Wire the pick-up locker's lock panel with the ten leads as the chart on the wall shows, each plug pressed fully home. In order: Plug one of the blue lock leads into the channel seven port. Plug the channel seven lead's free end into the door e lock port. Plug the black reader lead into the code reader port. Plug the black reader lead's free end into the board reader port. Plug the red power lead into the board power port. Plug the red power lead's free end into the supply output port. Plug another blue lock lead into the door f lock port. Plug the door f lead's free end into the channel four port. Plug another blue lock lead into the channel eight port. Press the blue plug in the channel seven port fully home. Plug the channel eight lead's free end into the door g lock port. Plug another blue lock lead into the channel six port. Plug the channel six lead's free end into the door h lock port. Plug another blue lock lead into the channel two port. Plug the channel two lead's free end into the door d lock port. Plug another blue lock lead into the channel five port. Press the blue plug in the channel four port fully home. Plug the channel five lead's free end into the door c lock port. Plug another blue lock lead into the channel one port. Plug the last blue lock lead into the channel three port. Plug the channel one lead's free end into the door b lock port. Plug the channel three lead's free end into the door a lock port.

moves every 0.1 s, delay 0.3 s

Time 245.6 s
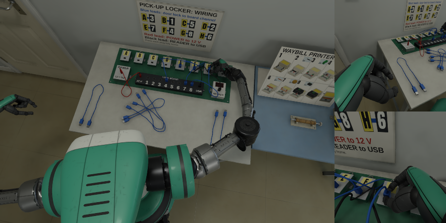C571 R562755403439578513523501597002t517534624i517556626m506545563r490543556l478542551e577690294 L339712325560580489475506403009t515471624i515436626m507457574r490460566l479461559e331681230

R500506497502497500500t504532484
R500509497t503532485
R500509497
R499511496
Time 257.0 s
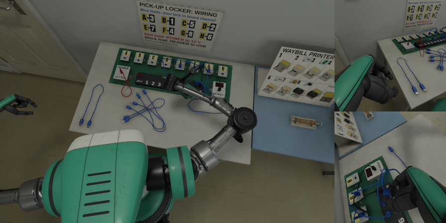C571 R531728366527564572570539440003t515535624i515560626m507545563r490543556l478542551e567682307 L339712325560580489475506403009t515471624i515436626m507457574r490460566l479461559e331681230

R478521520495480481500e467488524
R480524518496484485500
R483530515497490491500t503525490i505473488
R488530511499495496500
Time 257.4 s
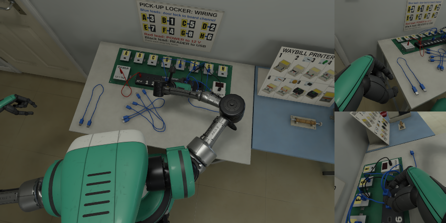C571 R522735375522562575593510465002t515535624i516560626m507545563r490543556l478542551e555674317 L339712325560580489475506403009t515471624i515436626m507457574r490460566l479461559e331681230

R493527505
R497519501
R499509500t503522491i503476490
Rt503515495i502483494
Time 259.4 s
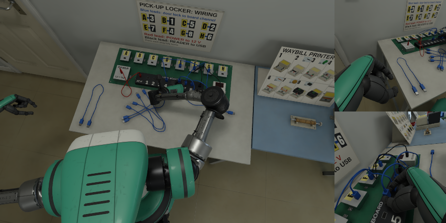C571 R515751380516562576599491486003t517534624i515560626m507545563r490543556l478542551e546680323 L339712325560580489475506403009t515471624i515436626m507457574r490460566l479461559e331681230

R501502499
R500503500500501501500
R500504500
R500505500
R500505500
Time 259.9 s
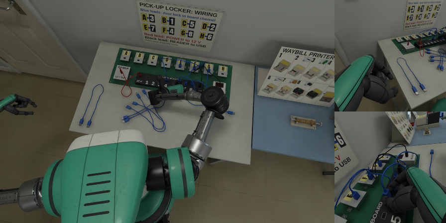C571 R515752380517562576599492485003t516534624i515560626m507545563r490543556l478542551e546681323 L339712325560580489475506403009t515471624i515436626m507457574r490460566l479461559e331681230

Rt500514496i503485495
Rt499517494i503482493
Rt499519493i503480492
Rt500521492i504477491
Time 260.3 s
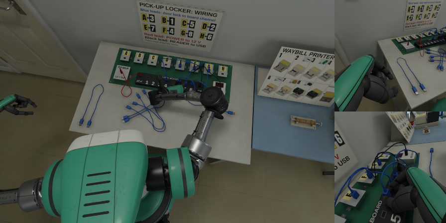C571 R515754380517562576598492484003t517535624i515560626m507545563r490543556l478542551e545682323 L339712325560580489475506403009t515471624i515436626m507457574r490460566l479461559e331681230

Rt500524491i504475490
Rt501530487i504470486
R501501500t500534483i498468483
R500502500500499499500t501535483
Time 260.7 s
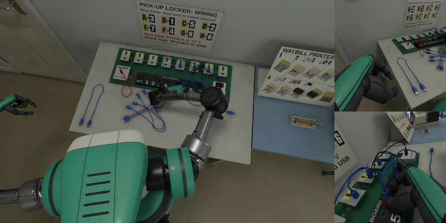C571 R515754380517562576599492485002t517535624i517560626m507545563r490543556l478542551e545682323 L339712325560579489475506403009t515471624i515436626m507457574r490460566l479461559e331681230

R499506500
R498508500t503533484i505467483
R498509500
R497510500
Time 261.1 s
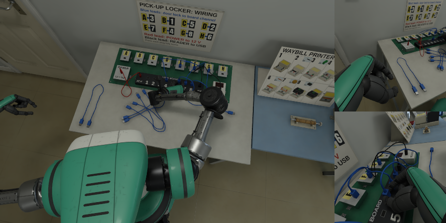C571 R515754380517562577599492485002t516535624i517559626m507545563r490543556l478542551e545682324 L339712325560580489475506403009t515471624i515436626m507457574r490460566l479461559e331681230

R497512500
R496513501
R497513501i506465481
R497510501
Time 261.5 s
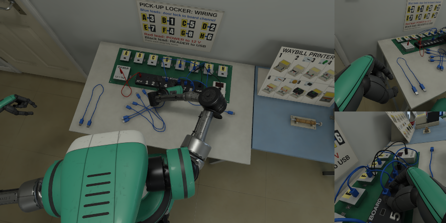C571 R514755380518561577598491484001t517536624i517560626m507545563r490543556l478542551e543683324 L339712325560580489475506403009t515471624i515436626m507457574r490460566l479461559e331681230

hold
R497509501
hold
hold
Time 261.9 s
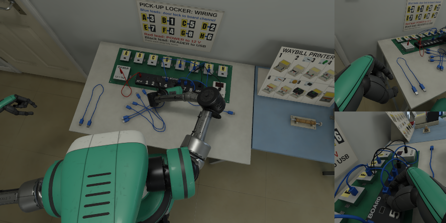C571 R514757380518561577598491484000t519539623i516563627m507545563r490543556l478542551e543684324 L339712325560580489475506403009t515471624i515436626m507457574r490460566l479461559e331681230

R500505500
R502501500
R502499500
R502498500
hold
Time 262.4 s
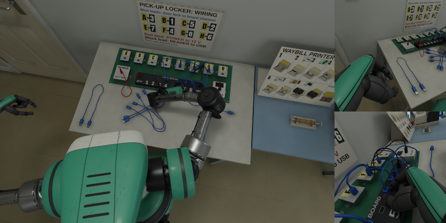C571 R514757380517561577598491485000t519539623i516562627m507545563r490543556l478542551e543684324 L339712325560580489475506403009t515471624i515436626m507457574r490460566l479461559e331681230

R501499500t501527487i506467484
Rt501519492i505474490m500500499
Rt500515495i504479493r500501499
Rt500513496i503483495r500501500
Rt500505498i501494498m500500501r500500499
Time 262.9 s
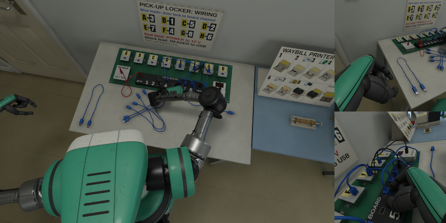C571 R514756380517562576599492486001t518537623i515562626m507545562r490543556l478542551e544683324 L339712325560579489475506403009t515471624i515436626m507457574r490460566l479461559e331681230

R501500500t500501500i499501500m500500501r500499500
Rt500500499i500502499
R502499498t500500499i500502500
R501492493t500499499i500503500
R499483487501501501500t499496500i499505500m500500502r500500502l500499501
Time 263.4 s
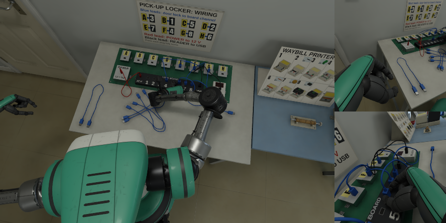C571 R515756380517562576599492485004t518535624i515562627m507545563r490543555l478542551e545683324 L339712325560580489475506403009t515471624i515436626m507457574r490460566l479461559e331681230

R499474484504504505500t499495500i500503499r500499504
R502470484507507510500t498495500i500501499m500499507r500498507l501498505
R506469487511511517500t498497501m500499504l501499503
R508469490514515521500m499499507r500500504l501499506
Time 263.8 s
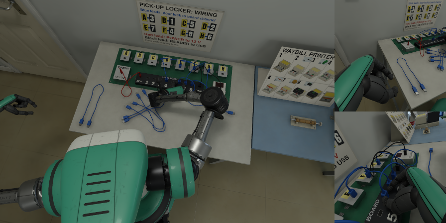C571 R515751377517562577599493484009t517532624i515566626m507545564r490542556l478541551e548680322 L339712325560579489475506403009t515471624i515436626m507457574r490460566l479461559e331681230

R510471492516518523500m499500505r500501503e519495485
R510474492516520523500m500500505r500500502l500499504
R512479492517522522500r500500502l500500502
R515482491517523521500
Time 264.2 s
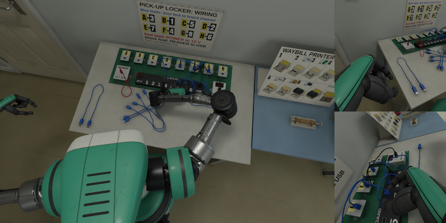C571 R517740372516554582594517471013t515527624i515567625m507544569r490540563l478540555e555678317 L339712325560579489475506403009t515471624i515436626m507457574r490460566l479461559e331681230

R517487490517523520500i500499500r500500501
R518490490518524519500
R518493490518525518500
R518494491518526517500
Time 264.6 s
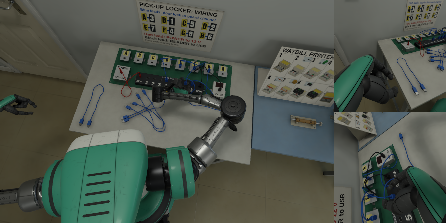C571 R523729369529539587567557452013t515527625i515567625m507543574r490541565l478539559e564678310 L339712325560579489475506403009t515471624i515436626m507457574r490460566l479461559e331681230

R517495491518527516500
R517497491518528515500
R518498491519528514500
R518498492519528513500e509500489
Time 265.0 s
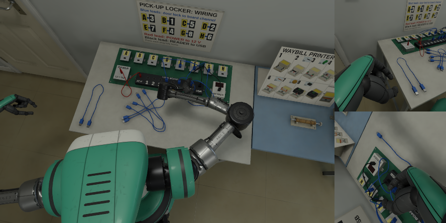C571 R531726365551528581531582452012t515527625i515566625m507543574r490541566l478539559e569681305 L339712325560579489475506403009t515471624i515436626m507457574r490460566l479461559e331681230

R518499492519528512500
R518499493520528511500
R518500492521528510500
R518500492521528510500
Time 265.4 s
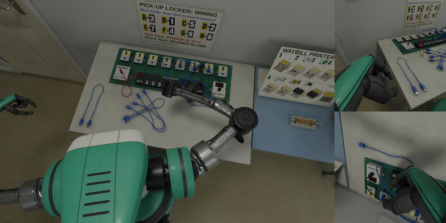C571 R538725361573522565500594467012t515527625i515566625m507543574r490541566l478539559e572681301 L339712325560579489475506403009t515471624i515436626m507457574r490460566l479461559e331681230

R519500492521528509500
R520500493522528508500
R520501492523527507500
R521501492523527507500
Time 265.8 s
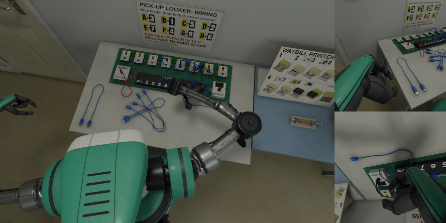C571 R546725357591520537478598500012t515527625i515566625m507543574r490541566l478539559e575683297 L339712325560579489475506403009t515471624i515436626m507457574r490460566l479461559e331681230

R521503491524526506500
R522504491525525505500
R523505491526524505500
R524506491526523505500
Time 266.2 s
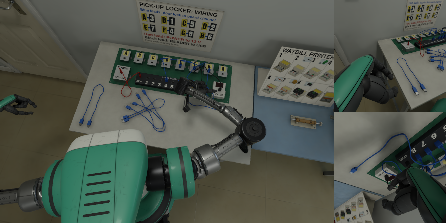C571 R555725353597524506475588540012t515527625i515566625m507543574r490541566l478539559e578684291 L339712325560579489475506403009t515471624i515436626m507457574r490460566l479461559e331681230

R523510490526522504500
R522514490527521504500
R521519490528520504500
R518524491528518504500
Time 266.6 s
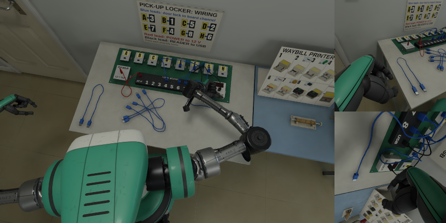C571 R566728348591536481492562578012t515527625i515566625m507543574r490541566l478539559e583686280 L339712325560579489475506403009t515471624i515436626m507457574r490460566l479461559e331681230

R515529493527516504500
R514531494526513504500
R513530494522510503500
R513528494517507502500
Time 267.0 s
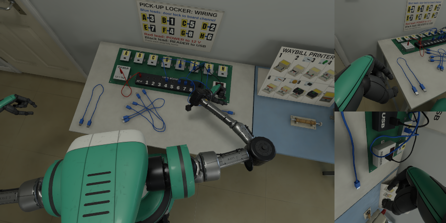C571 R573737344582551474513527595012t515527625i515566625m507543574r490541566l478539559e585687271 L339712325560579489475506403009t515471624i515436626m507457574r490460566l479461559e331681230

R512524495509504501500
R511520497
R507512499
R503505499
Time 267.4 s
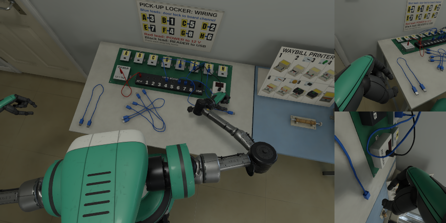C571 R578748342577561479525502597012t515527625i515566625m507544574r490541566l478539559e586687267 L339712325560580489475506403009t515471624i515436626m507457574r490460566l479461559e331681230

hold
hold
R504507497500499501500t500498500i500502500
R509516495t500496500i500504500
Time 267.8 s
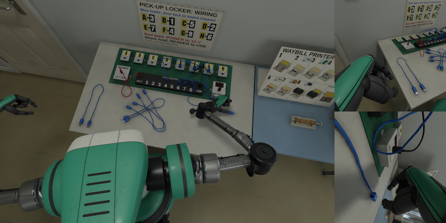C571 R581754341576562479526500597012t515527625i515566625m507543574r490541566l478539559e586687267 L339712325560580489475506403009t515471624i515436626m507457574r490460566l479461559e331681230

R512520494500498501500
R512519495
R510516496
R507512497
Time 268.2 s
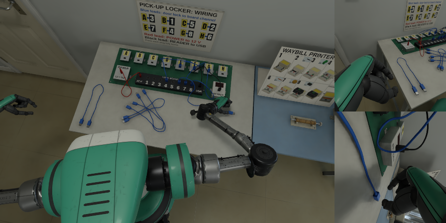C571 R583758340576562480525501597016t515525625i516568625m507544574r490541566l478539559e586687265 L339712325560580489475506403009t515471624i515436626m507457574r490460566l479461559e331681230

R503506499
hold
hold
Rt501505500i500498500
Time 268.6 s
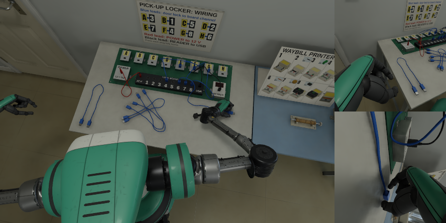C571 R587764338576563481524500597018t515523625i515570625m507544574r490541566l478539559e586687265 L339712325560580489475506403009t515471624i515436626m507457574r490460566l479461559e331681230

Rt501507500i500495500
Rt501507500
Rt501507500i500494500
Rt501506500i501494500
Rt501506500i501494500
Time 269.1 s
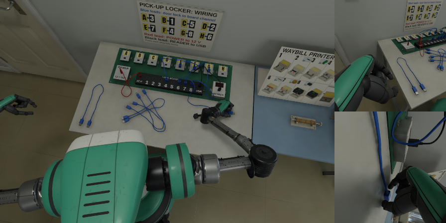C571 R586764338576563481524500597013t514527625i515568626m507544574r490541566l478539559e586687265 L339712325560579489475506403009t515471624i515436626m507457574r490460566l479461559e331681230

Rt501506499i501493499
Rt501507499i501492499
Rt501504499i501494499
Rt501510497i502488497m500500499r500500499l501500499
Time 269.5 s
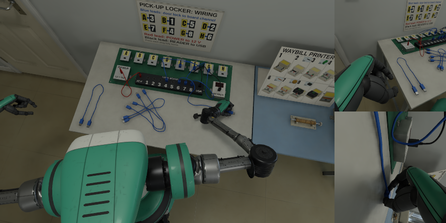C571 R587764338576563481524500597005t514534625i515564626m507544574r490541566l478539559e586687265 L339712325560579489475506403009t515471624i515436626m507457574r490460566l479461559e331681230

Rt502518493i503479492m500500497r500500497l501500497
Rt503525489i505472488
Rm500500497r500500497
Rt503524490m500500497r500500497l500500498
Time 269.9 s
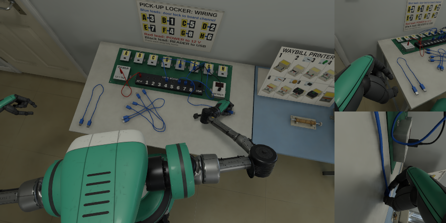C571 R586764339576563481524500597002t515536625i515563626m507544574r490541566l478539559e586687265 L339712325560579489475506403009t515471624i515436626m507457574r490460566l479461559e331681230

Rm500500497l501500498
Rm500500497r500500497l501501498
Rm500500497r500501497l500501498
R500501499
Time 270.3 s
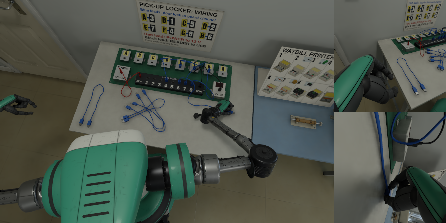C571 R587764338576562481524500597000t515538624i516562626m507544569r490541561l479540556e586687265 L339712325560579489475506403009t515471624i515436626m507457574r490460566l479461559e331681230

R499490499m500500497r500501497l500500498
R499477500
R498463504504502501500t504521492i502476490m500500497l500501498
R496457507509504502500t504513496i501483494m500501498r499501499
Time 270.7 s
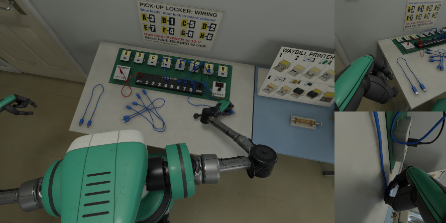C571 R587763338576563481524500597000t514538624i517562626m507544566r490541558l479541553e586687264 L339712325560579489475506403009t515471624i515436626m507457574r490460566l479461559e331681230

R494453510514507504500t504510497i501486496
R493453513518509505500t503513496i502485495r500501499
R492455516522510507500t502516494i502483494r500501499
R490460519523511508500t502519493i503481493
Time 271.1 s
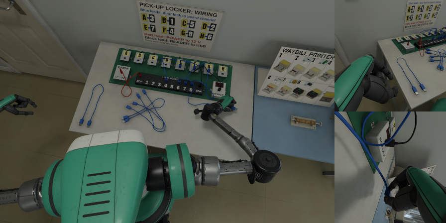C571 R585746341573567485529490595002t515536625i516562626m507545563r490542556l478541551e587685259 L339712325560579489475506403009t515471624i515436626m507457574r490460566l479461559e331681230

R488467523523512509500t502513496i502487496
R485474527524512510500
R484482529524512512500
R483487530523512513500t502514495i502486495
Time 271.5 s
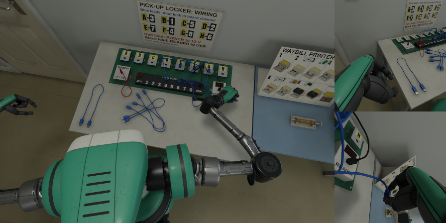C571 R580730349563578497546466582002t515536625i515561626m507545563r490543556l478542551e587685261 L339712325560580489475506403009t515471624i515436626m507457574r490460566l479461559e331681230

R483491530523513513500t502517494i503484494
R483494530523514514500t502519493i503481493
R484497531522515515500t503522492i504479492
R484499531521515515500t503524490i504477491
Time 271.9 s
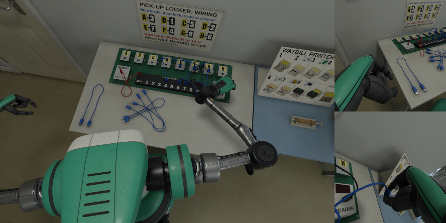C571 R573725362548586515566453558002t515536625i515561626m507545563r490543556l478542551e585686273 L339712325560580489475506403009t515471624i515436626m507457574r490460566l479461559e331681230

R485502532521515515500t504526489i505475489e488498533
R488504533520516516500
R493506534519516516500
R499511533518517516500
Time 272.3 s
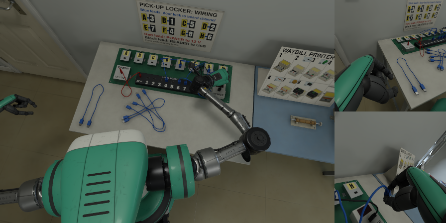C571 R566725376534588533586457528002t515536624i515561625m507545563r490543556l478542551e581687286 L339712325560580489475506403009t515471624i515436626m507457574r490460566l479461559e331681230

R511516529517517516500
R522521524515517515500
R531525517513517514500
R533528512512515512500
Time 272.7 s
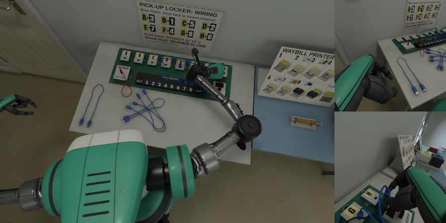C571 R564728389525585546596472500001t515536624i515561625m507545563r490543556l478542551e576687295 L339712325560580489475506403009t515471624i515436626m507457574r490460566l479461559e331681230

R529531508508510508500
R521533506504505504500
R513530504
R507524501
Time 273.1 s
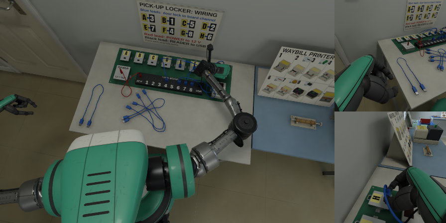C571 R577740397520580556596494473001t515536624i515561625m507545563r490543556l478542551e573691299 L339712325560580489475506403009t515471624i515436626m507457574r490460566l479461559e331681230

R503513500
Rt502519493i503481493
Rt502512496i502488496
hold
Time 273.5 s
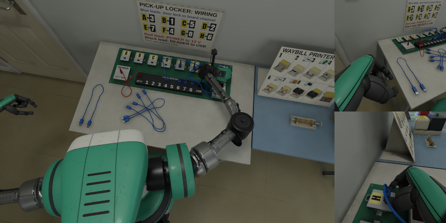C571 R581750398520580557596496472001t515536624i515561625m507545563r490543556l478542551e572694300 L339712325560580489475506403009t515471624i515436626m507457574r490460566l479461559e331681230

hold
R500501499501498500500
R501502499501496500500
R502502499501494500500
R501502499501494500500
hold
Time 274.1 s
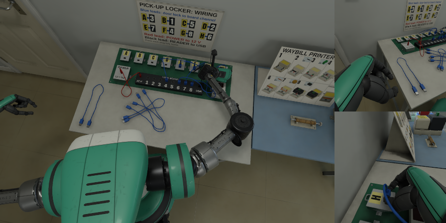C571 R581751398519579558596496474002t515536625i515561626m507545563r490543556l478542551e573694299 L339712325560579489475506403009t515471624i515436626m507457574r490460566l479461559e331681230

hold
hold
R500501501
R500502501500500501500e499497502
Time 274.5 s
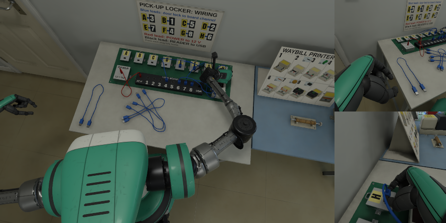C571 R581751398516579560598496480002t515536625i515561626m507545563r490543556l478542551e575694297 L339712325560580489475506403009t515471624i515436626m507457574r490460566l479461559e331681230

R500503500
R500504500
R500506500
R500505500
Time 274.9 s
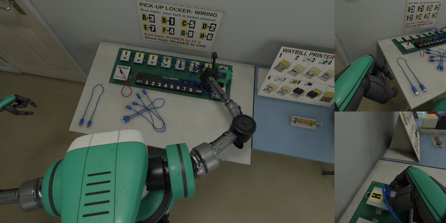C571 R581752398515579560598497480002t515536625i515561626m507545563r490543556l478542551e574693297 L339712325560580489475506403009t515471624i515436626m507457574r490460566l479461559e331681230

hold
Rt502515495i503485495
Rt502518494i503482494
Rt502520493i503480493
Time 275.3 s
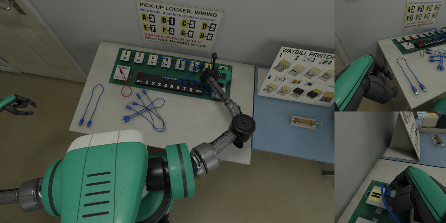C571 R581753398515579560598497479002t515536624i515562626m507545563r490543556l478542551e574694298 L339712325560579489475506403009t515471624i515436626m507457574r490460566l479461559e331681230

R500502500t503526489i504474489
R500503499501500500500t504532484i506468484
R500505499502500501500t504533484i506467484
R499507499502500501500
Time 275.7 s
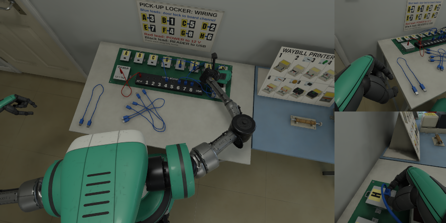C571 R581753398515579560598497479001t515537624i515561626m507545563r490543556l478542551e574694298 L339712325560579489475506403009t515471624i515436626m507457574r490460566l479461559e331681230

R499509500i506467483
R498510501
R498510501
R497512501
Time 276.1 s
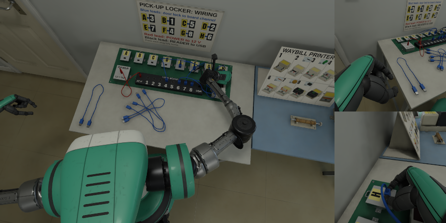C571 R581755398515577562598498479001t515537624i517561626m507545563r490543556l478542551e574694297 L339712325560579489475506403009t515471624i515436626m507457574r490460566l479461559e331681230

R497513501
R497514501
R497514501
hold
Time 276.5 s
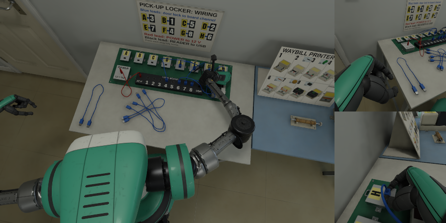C571 R580755398516577562598497478001t515537624i517561625m507545563r490543556l478542551e574695298 L339712325560579489475506403009t515471624i515436626m507457574r490460566l479461559e331681230

R497511501
hold
hold
hold
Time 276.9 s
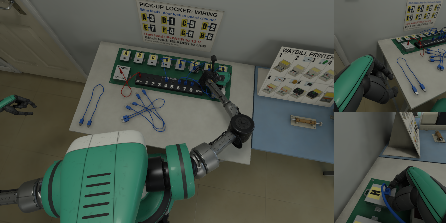C571 R580756398516577562598497478000t515538624i517562626m507545563r490543556l478542551e573695298 L339712325560579489475506403009t515471624i515436626m507457574r490460566l479461559e331681230

R499506501
R501502501
R501500501
R500498501
R500498500
hold
